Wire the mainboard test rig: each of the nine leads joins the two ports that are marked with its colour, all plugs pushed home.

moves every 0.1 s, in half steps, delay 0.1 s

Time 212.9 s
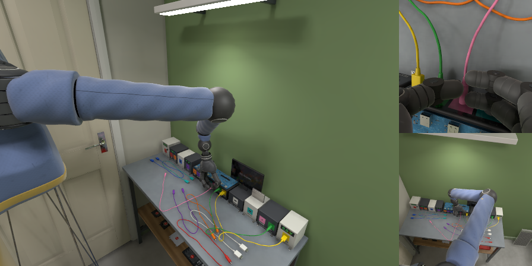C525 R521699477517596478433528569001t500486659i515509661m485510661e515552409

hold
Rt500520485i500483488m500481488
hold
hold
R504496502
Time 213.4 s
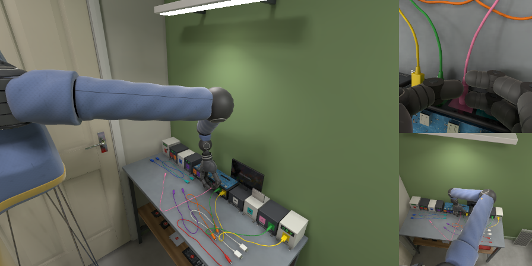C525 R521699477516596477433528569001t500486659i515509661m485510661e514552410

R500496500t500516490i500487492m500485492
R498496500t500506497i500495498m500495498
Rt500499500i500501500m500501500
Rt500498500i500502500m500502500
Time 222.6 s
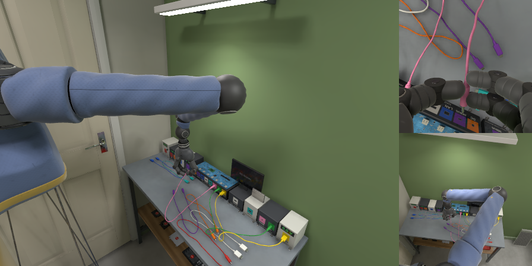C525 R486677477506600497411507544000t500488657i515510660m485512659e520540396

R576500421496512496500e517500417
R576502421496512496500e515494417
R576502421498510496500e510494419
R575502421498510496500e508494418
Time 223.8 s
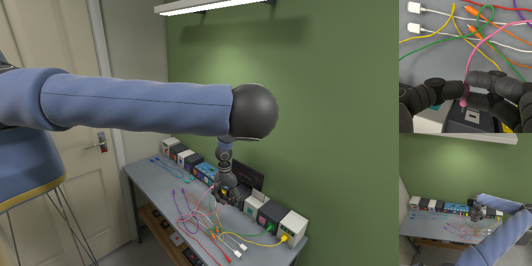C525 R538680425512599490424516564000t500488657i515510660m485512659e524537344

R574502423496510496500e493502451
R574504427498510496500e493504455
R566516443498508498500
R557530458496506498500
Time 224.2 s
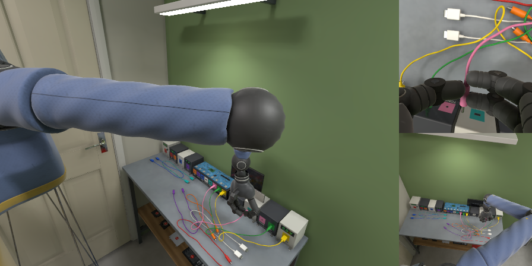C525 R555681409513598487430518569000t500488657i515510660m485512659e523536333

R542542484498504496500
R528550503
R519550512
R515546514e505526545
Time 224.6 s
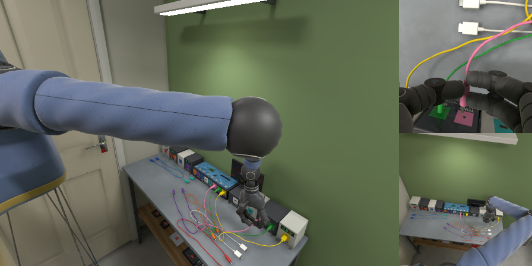C525 R564692406513598486432519570000t500488657i515510660m485512659e523541335

R514532516
R514514516
R507502509
hold
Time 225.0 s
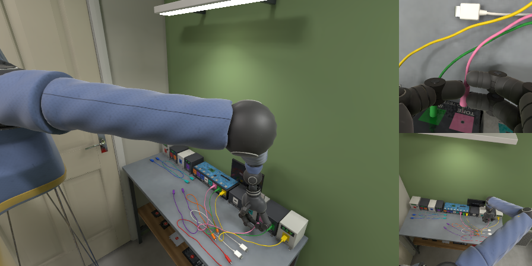C525 R568698409514598486432520570000t500488657i515510660m485512659e524545342

R498496500500502500500
hold
R496496500500500500500
R496496502
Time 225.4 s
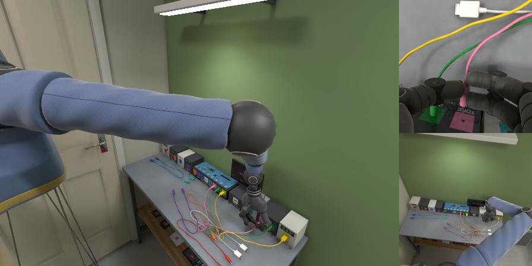C525 R568698409513598486432520571000t500488657i515510660m485512659e524545343

R501498506
R507500511500500502500
R509502513
R509500513
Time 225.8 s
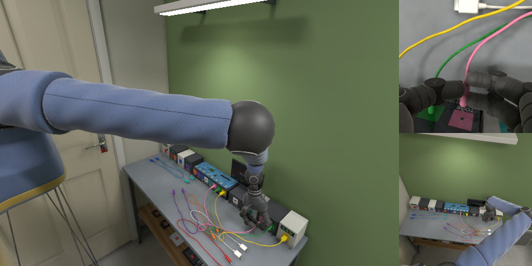C525 R569699411512598486432519571000t500488657i515510660m485512659e524545344

R507498511
R507496507
R506496505
R505496507
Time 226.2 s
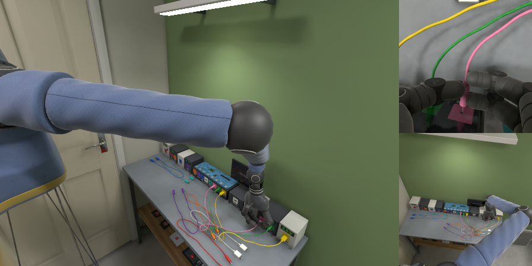C525 R572699413512598486432519571000t500488657i515510660m485512659e524546347

hold
hold
hold
R504496504t500519487i500483490m500483491
R505494509498500502500
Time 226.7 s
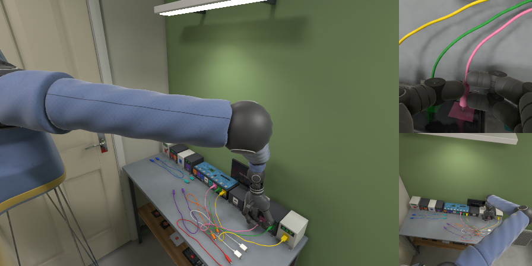C525 R572699413512598486432519571000t500488657i515510660m485512659e524547348

R507494511
R509496511
R509494511
R511494511498500502500
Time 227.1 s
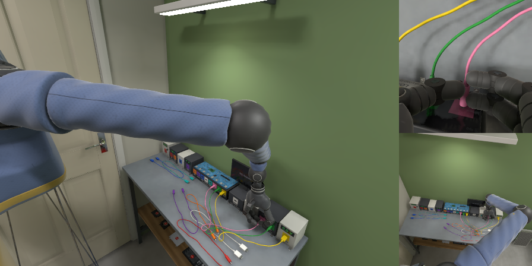C525 R573699414511598485432519571000t500488658i515510660m485512659e524547351

hold
R505496509
hold
R505496507
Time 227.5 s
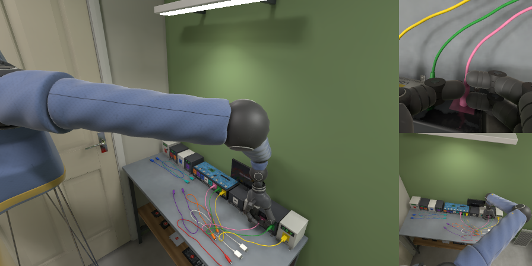C525 R574699415510598484431519570000t500488658i515510660m485512660e524547353

hold
R502496504
R498496502t500520487m500482490
Rt500514491i500489493m500487493
R498496502t500503497i500499497m500498498
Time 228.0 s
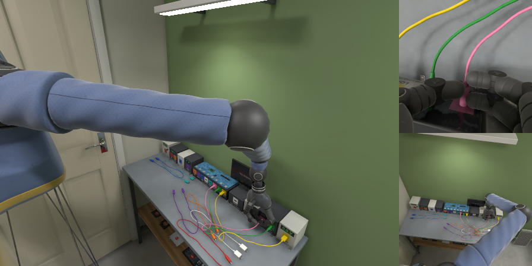C525 R574699415511598484431519570000t500488658i515510660m485511660e524547352

Rt500495500i500506500m500505500
Rt500493501i500507500m500506500
Ri500507501m500505501
Ri500503501m500504501
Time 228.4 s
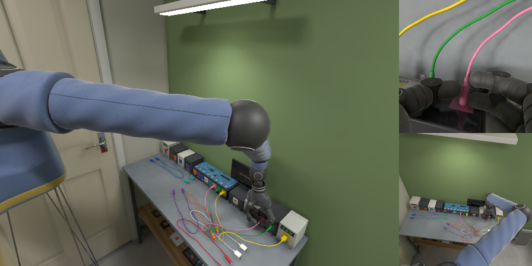C525 R574699415510598484431519570010t500483658i515515660m485516660e524547353

Rt500499500i500501500
R496492498m500502500
R488476497500500500500t500501500
R479460492504500502500m500499500e502480480
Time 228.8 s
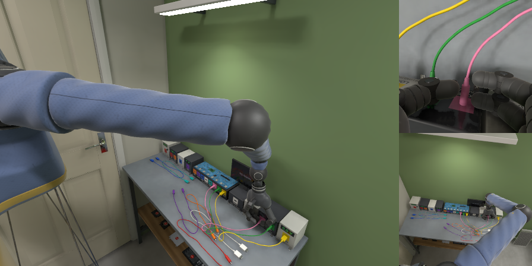C525 R574698415510598484431519570015t500481658i515517660m485519660e524547352

R462454482509502507500e498476445
R442458480513508509500t500496500i500504500m500503500e492486423
R424472512513518507500e495496455
R412488553508526505500t500496500
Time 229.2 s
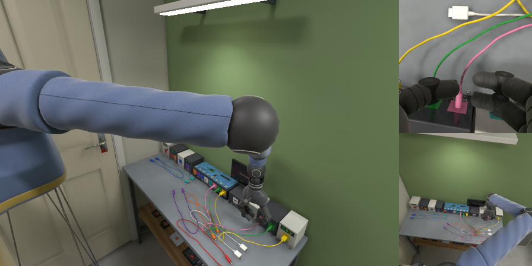C525 R564690412506599491434511574017t500480659i515519660m485519660e524542340

R409496579504528504500
R409498581502530502500
R409496579504530502500e503514545
R410496575504530502500e503514549
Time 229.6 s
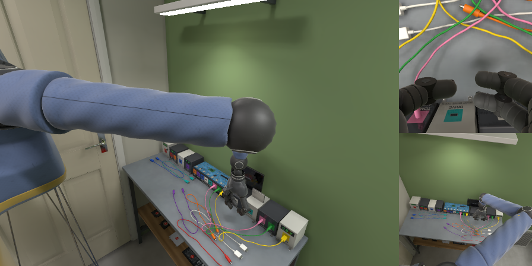C525 R545689429503600493451507587022t500477659i515521660m485522660e524544344

R410496575504528502500e502516555
R408496577504528502500e501518552
R409496579504530500500e498522554
R410498577504530500500e498524560
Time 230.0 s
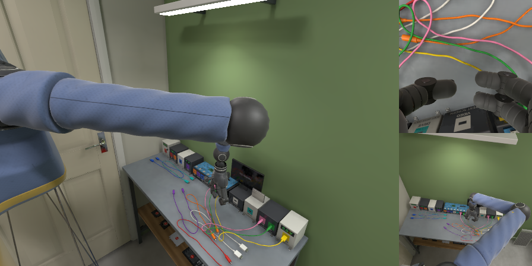C525 R526689446501600496472504596022t500477659i515521660m485522660e525546355

R412498577504530500500e496524560
R412496577504528500500e493526564
R416494574504528500500e493518566
R419498566504526500500
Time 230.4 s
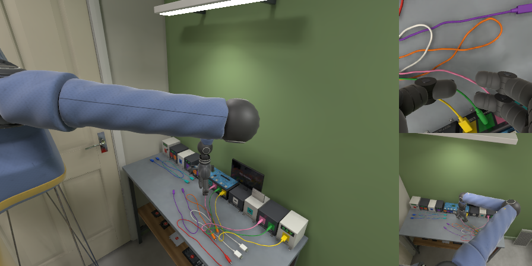C525 R507689463500600498493502600022t500477659i515521660m485522660e524551369

R438496554504520500500
R458496536502514500500
R478498516
R489498505
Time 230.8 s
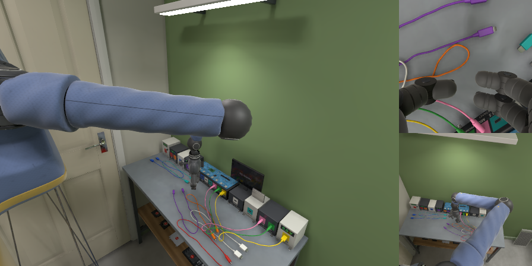C525 R495689473500600500507500600022t500477659i515521660m485522660e522554380

hold
hold
R498504498500510500500t500501500i500499500m500499500
R496514496500522500500
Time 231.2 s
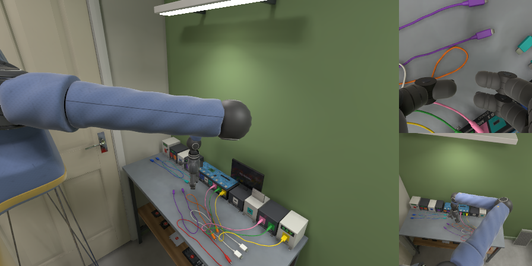C525 R495689473500600500508500600022t500477659i515521660m485522660e522555381

R497522494500534500500e496522498
R497528494500544500500e497524494
R497532492500548500500e497528490
R495534491500548500500
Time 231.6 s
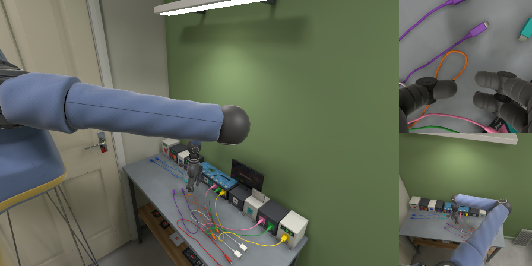C525 R495695472500600500535500594020t500478659i515520660m485521660e521559380

R497530494502546500500
R497532494502540500500
R496534496500526500500
R496536498500514498500
